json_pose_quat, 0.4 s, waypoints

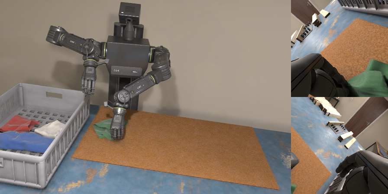R 610 -171 228, 10 0 -99, 99 3 10, 38, tips 13 14 105, 18 65 105, 4 64 106, -11 65 103, -23 66 92. L 659 -54 13, -1 0 -100, -99 14 1, 1, tips 12 -27 105, 18 -40 105, 4 -40 105, -11 -39 103, -24 -41 92. Base. Camera 1892 -55 807, -90 10 -41, 6 99 10
{"right": {"position": [0.610, -0.171, 0.228], "rotation": [0.036, 0.694, 0.718, 0.038], "gripper": 0.038, "thumb": [0.013, 0.014, 0.105], "index": [0.018, 0.065, 0.105], "middle": [0.004, 0.064, 0.106], "ring": [-0.011, 0.065, 0.103], "little": [-0.023, 0.066, 0.092]}, "left": {"position": [0.659, -0.054, 0.013], "rotation": [0.001, 0.655, -0.756, -0.003], "gripper": 0.001, "thumb": [0.012, -0.027, 0.105], "index": [0.018, -0.040, 0.105], "middle": [0.004, -0.040, 0.105], "ring": [-0.011, -0.039, 0.103], "little": [-0.024, -0.041, 0.092]}, "base": [0.000, 0.000, 0.000]}

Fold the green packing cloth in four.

{"right": {"rotation": [0.036, 0.694, 0.718, 0.037], "little": [-0.023, 0.067, 0.092]}, "left": {"position": [0.656, -0.053, 0.011], "rotation": [0.000, 0.655, -0.756, -0.003], "gripper": 0.000, "thumb": [0.013, -0.039, 0.102], "index": [0.017, -0.037, 0.104], "middle": [0.004, -0.040, 0.104], "ring": [-0.011, -0.038, 0.103], "little": [-0.023, -0.040, 0.092]}}
